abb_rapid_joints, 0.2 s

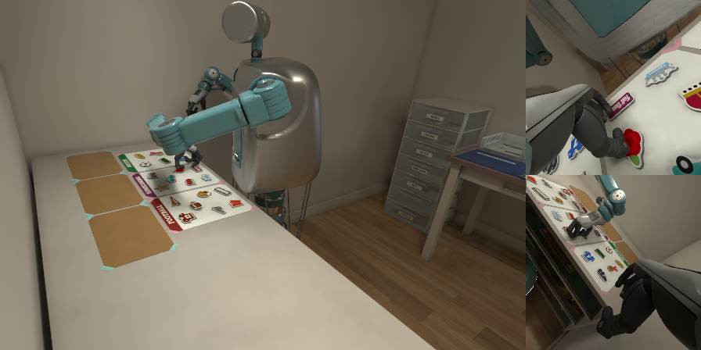R joints -29 45 60 133 92 -89 -33, 285 -410 132, 0 0 -100, 76 65 0, 28, tips 16 17 106, 16 77 108, 6 43 74. L joints 76 -4 -92 75 103 -75 -80, 324 -111 1, 0 0 -100, 89 45 0, 19, tips 17 -23 106, 17 -71 107, 7 -43 74. Torso joints 261. Base. Camera 282 1112 535, -20 -89 -41, -98 19 7
T_ROB_R: MoveAbsJ [-29.0,44.9,60.1,132.8,92.5,-89.3,-32.5], vmax, fine, tool0;
T_ROB_R: g_MoveTo 27.9;
T_ROB_R: Set_thumb [16.4,17.3,106.4];
T_ROB_R: Set_index [16.3,77.0,107.8];
T_ROB_R: Set_middle [6.2,43.4,74.1];
T_ROB_L: MoveAbsJ [75.6,-4.1,-91.7,74.9,103.4,-74.8,-79.5], vmax, fine, tool0;
T_ROB_L: g_MoveTo 19.3;
T_ROB_L: Set_thumb [17.0,-22.6,105.7];
T_ROB_L: Set_index [17.1,-70.7,107.1];
T_ROB_L: Set_middle [6.5,-43.0,73.7];
Set_torso [260.6];
Set_base [0.0,0.0,0.0];

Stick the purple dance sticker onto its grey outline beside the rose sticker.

T_ROB_R: MoveAbsJ [-29.0,44.9,60.2,132.9,92.5,-89.3,-32.5], vmax, fine, tool0;
T_ROB_R: g_MoveTo 27.6;
T_ROB_R: Set_thumb [16.3,17.1,106.3];
T_ROB_R: Set_index [16.3,77.0,107.7];
T_ROB_R: Set_middle [6.2,43.4,74.0];
T_ROB_L: MoveAbsJ [75.9,-2.7,-91.5,77.4,103.2,-74.7,-78.2], vmax, fine, tool0;
T_ROB_L: g_MoveTo 19.4;
T_ROB_L: Set_thumb [16.8,-22.5,106.1];
T_ROB_L: Set_index [17.2,-71.3,107.3];
T_ROB_L: Set_middle [6.5,-43.0,73.8];
